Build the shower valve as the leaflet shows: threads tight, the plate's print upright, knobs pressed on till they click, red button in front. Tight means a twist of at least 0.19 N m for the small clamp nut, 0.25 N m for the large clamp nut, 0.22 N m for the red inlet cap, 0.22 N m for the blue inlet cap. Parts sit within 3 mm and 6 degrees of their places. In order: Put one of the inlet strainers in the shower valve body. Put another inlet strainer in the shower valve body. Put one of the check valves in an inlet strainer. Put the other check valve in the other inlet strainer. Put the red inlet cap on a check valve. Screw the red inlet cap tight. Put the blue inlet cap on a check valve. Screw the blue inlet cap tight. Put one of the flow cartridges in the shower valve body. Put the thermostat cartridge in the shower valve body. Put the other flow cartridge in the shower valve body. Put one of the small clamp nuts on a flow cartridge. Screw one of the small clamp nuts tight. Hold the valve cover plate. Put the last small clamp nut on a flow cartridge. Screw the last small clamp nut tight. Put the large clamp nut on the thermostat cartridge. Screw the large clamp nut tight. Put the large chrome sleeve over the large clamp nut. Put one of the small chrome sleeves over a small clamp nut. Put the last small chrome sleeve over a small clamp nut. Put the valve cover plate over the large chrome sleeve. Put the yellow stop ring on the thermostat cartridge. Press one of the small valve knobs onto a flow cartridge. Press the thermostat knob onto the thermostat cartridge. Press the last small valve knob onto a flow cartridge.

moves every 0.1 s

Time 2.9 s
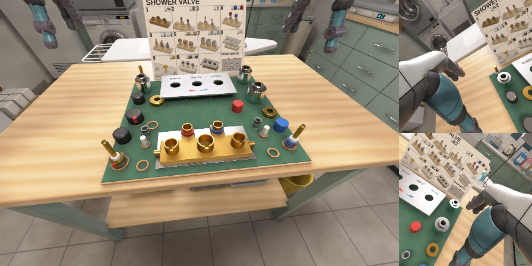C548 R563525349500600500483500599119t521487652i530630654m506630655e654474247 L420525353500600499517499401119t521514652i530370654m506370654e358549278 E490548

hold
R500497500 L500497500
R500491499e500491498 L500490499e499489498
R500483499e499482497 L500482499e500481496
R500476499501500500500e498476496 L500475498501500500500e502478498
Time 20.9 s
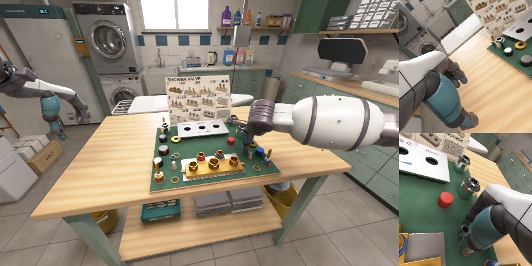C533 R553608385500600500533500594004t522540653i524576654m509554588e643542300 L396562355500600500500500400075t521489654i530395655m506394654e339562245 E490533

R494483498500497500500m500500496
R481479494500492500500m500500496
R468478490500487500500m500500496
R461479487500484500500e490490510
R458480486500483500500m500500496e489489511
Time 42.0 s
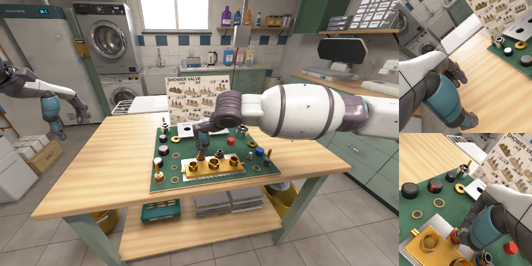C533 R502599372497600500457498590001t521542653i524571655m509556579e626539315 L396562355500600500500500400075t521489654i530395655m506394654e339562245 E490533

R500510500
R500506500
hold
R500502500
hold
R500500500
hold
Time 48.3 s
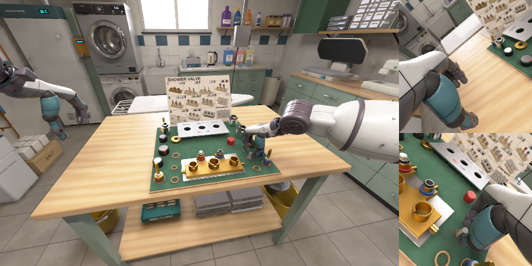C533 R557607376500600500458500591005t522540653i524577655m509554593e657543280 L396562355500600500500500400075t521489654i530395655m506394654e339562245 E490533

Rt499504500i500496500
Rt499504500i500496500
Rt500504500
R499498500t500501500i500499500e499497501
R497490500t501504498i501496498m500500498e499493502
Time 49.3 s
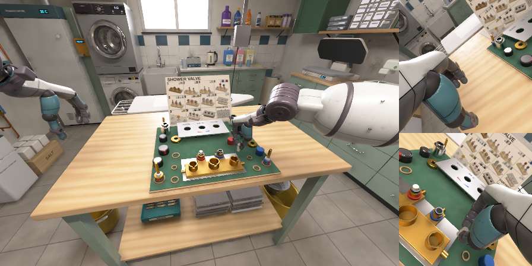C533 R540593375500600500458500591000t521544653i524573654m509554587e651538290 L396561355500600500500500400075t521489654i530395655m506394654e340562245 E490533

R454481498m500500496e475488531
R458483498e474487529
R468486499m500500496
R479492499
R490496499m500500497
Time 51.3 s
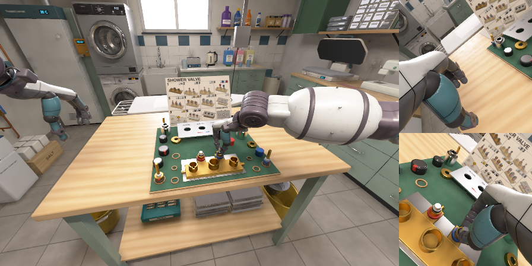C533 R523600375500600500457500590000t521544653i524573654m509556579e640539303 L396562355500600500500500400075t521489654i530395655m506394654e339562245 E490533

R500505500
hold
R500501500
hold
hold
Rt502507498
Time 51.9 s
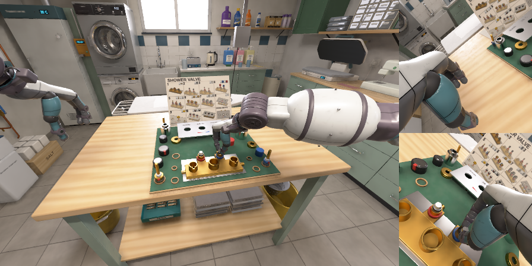C533 R523601375500600500457500590000t521544653i524573654m509556579e640540304 L396562355500600500500500400075t521489654i530395655m506394654e339562245 E490533

Rt501503499i500497499
Rt499500500i500501500
Rt500499500
hold
Rt500499500i500501500
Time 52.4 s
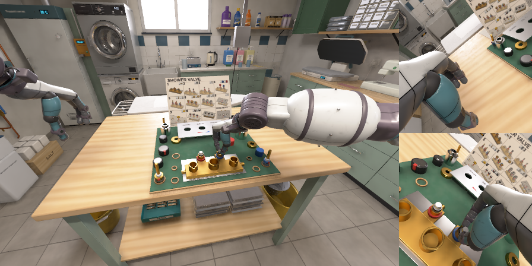C533 R523601375500600500457500590003t521542653i524575654m509556579e640540304 L396562355500600500500500400075t521489654i530395655m506394654e339562245 E490533

Rt500498500i500502500
Rt500493500i499506500m500500501
Rt500491500i499508500m500498505
Ri499506500m500498509
Rt500497500i499502500m500500507
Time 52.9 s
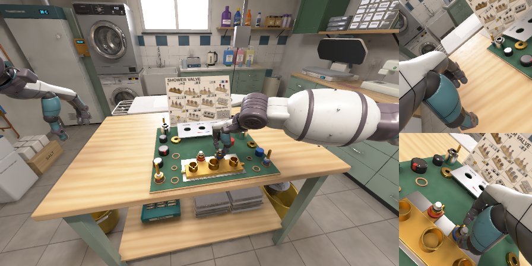C533 R523601375500600500457500590014t521534653i523583654m509554585e640540304 L395562355500600500500500400075t521489654i530395655m506394654e339562245 E490533

R500495500500499500500m500500504
R501488501500497500500t500499500i500501500m500500503
R503486505500493500500t500495500i499505500m500500503
R507490510500488500500t500492500i499508500
R510494515500484500500t501489500i499510500m500500503
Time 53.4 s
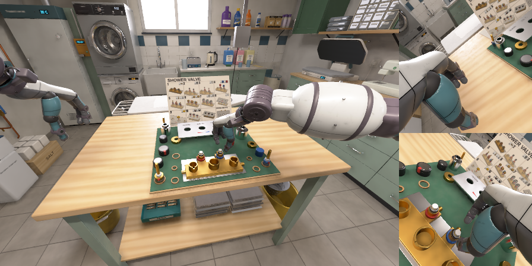C533 R525596378500600500445500583023t521528653i522589654m509555590e641539302 L396562355500600500500500400075t521489654i530395655m506394654e340562245 E490533

R511497517500483500500t500490500i499509500m499500503
R511500518499483500500
R511502518499483500500m500500502e498500502
R511502518500483500500m500500501
R512502518500483500500
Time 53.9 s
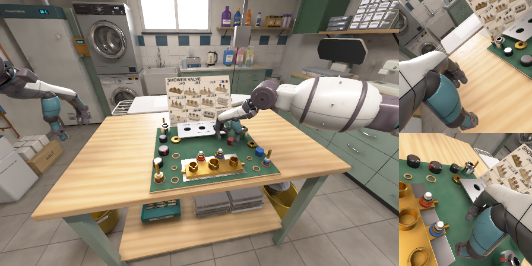C533 R530596387501600500421501561035t521520653i521596654m508554593e641539302 L396562355500600500500500400075t521489654i530395655m506394654e340562245 E490533

R512503518500483500500
R512503518500482500500
R511504517500482500500
R511504517500483500500
R511505517500483500500e488505511
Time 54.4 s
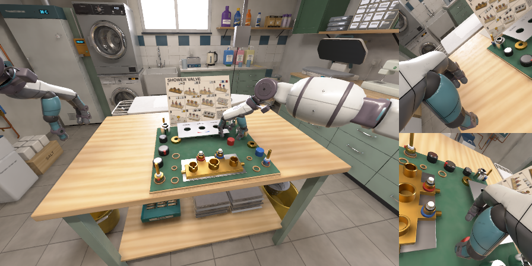C533 R537597397500600500405500531035t521520653i521596654m508554593e637544306 L396562355500600500500500400075t521489654i530395655m506394654e339562245 E490533

R511504517500483500500
R510505517500483499500
R510506516500484499500
R508504513500487499500
R506503509500490499500
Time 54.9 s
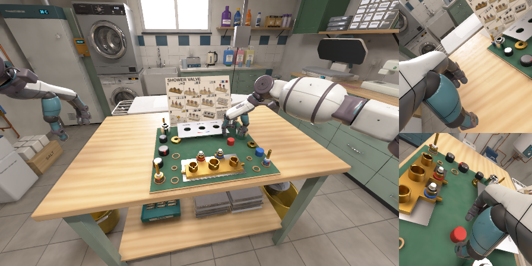C533 R542600405500600500400500503035t521520653i521596654m508554593e628547313 L396562355500600500500500400075t521489654i530395655m506394654e339562245 E490533

R503501505500494500500
hold
hold
R500501500
R497507500500501499500
R493514499e497501503
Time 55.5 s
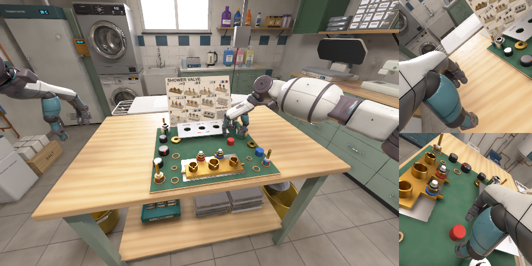C533 R542601406500600500400500500035t521520653i521596654m508554593e626548315 L395562355500600500500500400075t521489654i530395655m506394654e339562245 E490533

R494516499500500499500
R497514500
R499513500
R500511500
R501507500
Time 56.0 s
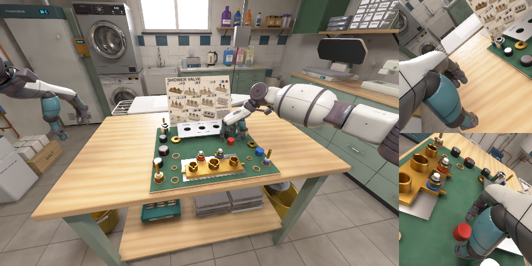C533 R540609405501600500400501500035t521520653i521596654m508554593e625550316 L396562355500600500500500400075t521489654i530395655m506394654e339562245 E490533

hold
hold
Rt500502500i500499500
Rt500505500i500495500
Rt501509500i501492500
Rt500511500i501489500
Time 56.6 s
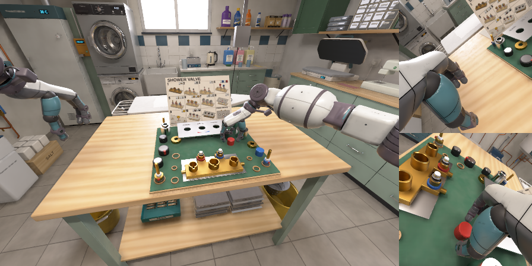C533 R540609405501600500400501500029t521524653i522592654m508554593e625551316 L396562355500600500500500400075t521489654i530395655m506394654e339562245 E490533

Rt500510500i501489500
Rt500501500i500497500
Rt501504499i501495499m500500499
Rt501513497i502486497m500500496
Rt502523494i503477493
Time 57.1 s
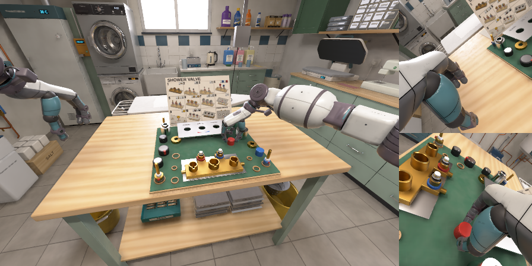C533 R540609405501600500400501500016t522532653i523583654m508554592e625551316 L396562355500600500500500400075t521489654i530395655m506394654e339562245 E490533

Rt502523494i503478493m500500496
R499499500t502524493i504477493m500500496
R498492498500499500500t502524493m500500496
R495484495500498500500m500500496
R486481488500495500500m500500496
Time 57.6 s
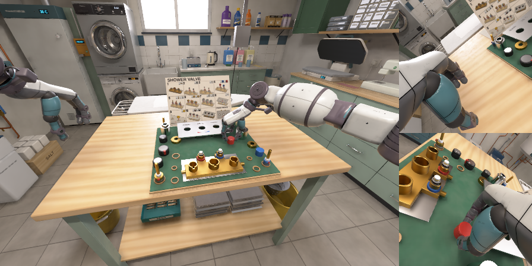C533 R539606404501600500400501498015t522533652i524582654m508555585e625549316 L396562355500600500500500400075t521489654i530395655m506394654e339562245 E490533

R476482479500493500500e497492503
R469483473499491500500m500500496e496490503
R466483471499490500500e493492506
R465485470499489500500e492494506
R466486470499489500500m500501498e491495506
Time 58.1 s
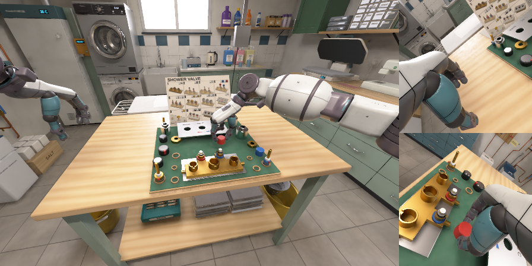C533 R523596390501600500402501481015t521533652i524582654m509555580e623545318 L396562355500600500500500400075t521489654i530395655m506394654e340562245 E490533

R466484470500490500500e488495508
R466487469499490500500e489496507
R468487471499490501500e488496508
R471488475499491501500e486496509
R478491481499493500500
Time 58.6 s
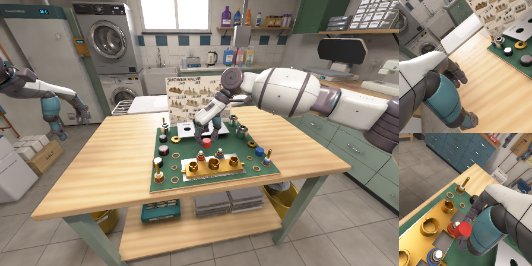C533 R505589375501600500407501463015t521533652i524582654m509556579e617542322 L396562355500600500500500400075t521489654i530395655m506394654e340562245 E490533

R485494487499495500500
R493497493
R498499498
hold
hold
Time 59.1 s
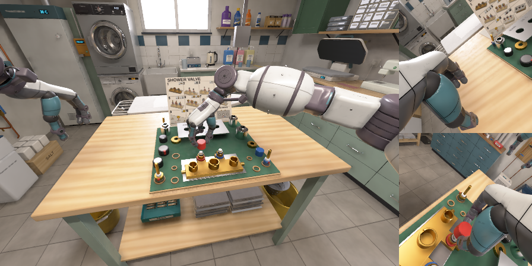C533 R501588371501600500409501459015t521533652i524582654m509556579e614542323 L396562355500600500500500400075t521489654i530395655m506394654e339562245 E490533

R500508501
R500515502
R500515502
R500510502
R500509500
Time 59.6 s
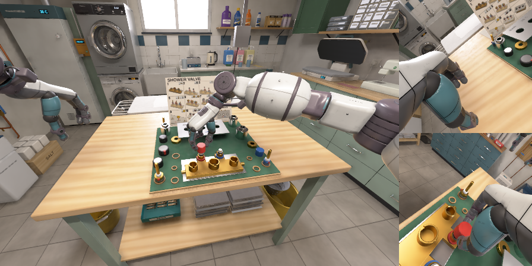C533 R501593372501600499409501459015t521533652i524582654m509556579e614545323 L396562355500600500500500400075t521489654i530395655m506394654e339562245 E490533

R500508500e500500500
R500509500
R500510500
R500512500
R500509500
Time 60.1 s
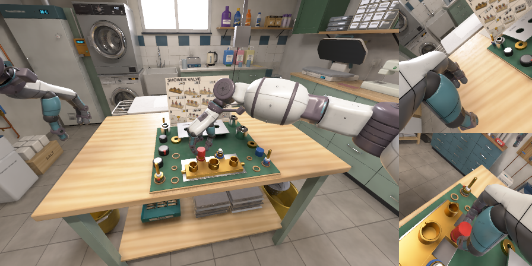C533 R501599372501600499409501459015t521533652i524582654m509556579e614547323 L396562355500600500500500400075t521489654i530395655m506394654e339562245 E490533

R500505500t503523494
hold
hold
hold
R500501500501518500500e514494492
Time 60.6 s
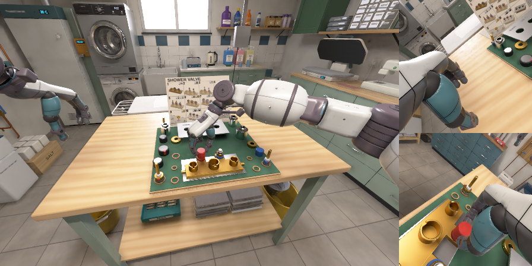C533 R501600372501600499407501462015t522533653i524582654m509556579e614548323 L396562355500600500500500400075t521489654i530395655m506394654e340562245 E490533

R500501500501537500500
R500501500501541501500e528486482
R500500500501537501500
R500500500501534501500
R499500499501533501500
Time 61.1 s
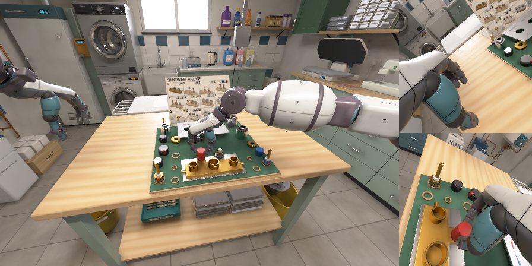C533 R501600372502600499405502532015t522533653i524582654m509556579e626540316 L396562355500600500500500400075t521489654i530395655m506394654e339562245 E490533

R499500499501533501500t503522494i503479494
R499500499501533501500
R498500499501533500500
R498500499500535500500
R498500500501537500500t504521494i502480494
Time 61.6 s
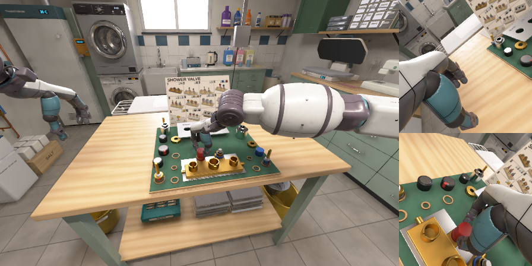C533 R502600372501600499443501582015t521533653i524582654m509556579e627538315 L396562355500600500500500400075t521489654i530395655m506394654e339562245 E490533

R498500500501539500500e480497514
R497500499501543499500i502481494
R497500500500547499500e460497525
R497501500500550499500e453497527
R497500500500548498500t503513497i502488497
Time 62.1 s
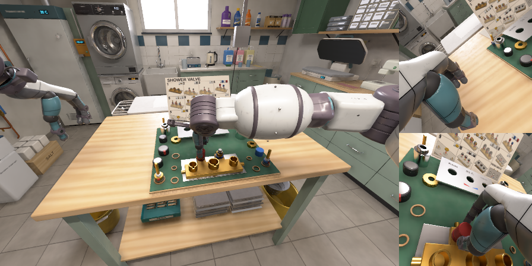C533 R502600372499600499525501597016t520532653i523582654m509556579e611537325 L395562355500600500500500400075t521489654i530395655m506394654e339563245 E490533

R497500500500539498500t501502500i500498500e455499521
R497501500500526498500t501500500i500501500e467492514
R497501501500508498500t501499500
R498500500500489498500i500500499
R500500500500467499500t501499500i500501500e531494486
